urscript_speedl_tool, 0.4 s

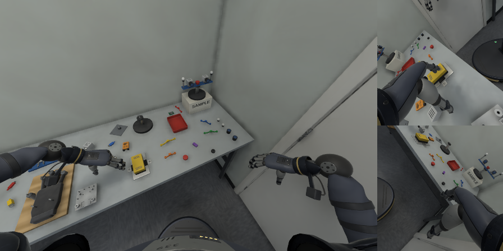R 329 547 212, 0 100 0, -77 0 64, 96, tips 15 -12 123, 21 106 124, 4 106 125, -13 107 122, -28 104 102. L -369 577 240, 0 100 0, -97 0 -26, 96, tips 15 12 123, 23 -106 124, 6 -106 125, -10 -40 66, -22 -39 60. Base. Head 0 48. Camera 689, 0 74 67, 100 0 0

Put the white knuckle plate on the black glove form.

speedl(in_tool([-0.001, 0.002, 0.000, 0.00, 0.00, 0.00]), a=5) # right
rq_move(0) # right
set_thumb([0.000, 0.000, 0.000]) # right
set_index([0.000, 0.000, 0.000]) # right
set_middle([0.000, 0.000, 0.000]) # right
set_ring([0.000, 0.000, 0.000]) # right
set_little([0.000, 0.000, 0.000]) # right
speedl(in_tool([0.000, 0.001, 0.000, 0.00, 0.00, -0.01]), a=5) # left
rq_move(0) # left
set_thumb([0.000, 0.000, 0.000]) # left
set_index([0.000, 0.000, 0.000]) # left
set_middle([0.000, 0.000, 0.000]) # left
set_ring([0.000, 0.000, 0.000]) # left
set_little([0.000, 0.000, 0.000]) # left
set_base([0.000, 0.000, 0.419])
set_head([0.00, 0.00])
